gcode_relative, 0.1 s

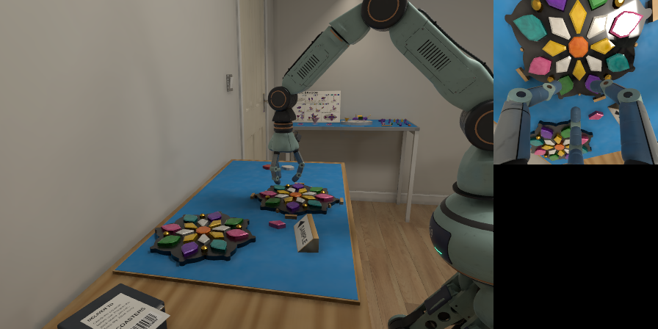R 482 -108 109, -1 1 -100, -58 81 1, 51, tips 0 -33 147, 29 17 147, -29 16 147. Base. Camera 349 897 433, 24 -93 -26, -97 -24 -3

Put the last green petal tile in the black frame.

G91 G1 X-24.6 Y-14.1 Z5.7 A0.0 B0.0 C0.0 S50.3
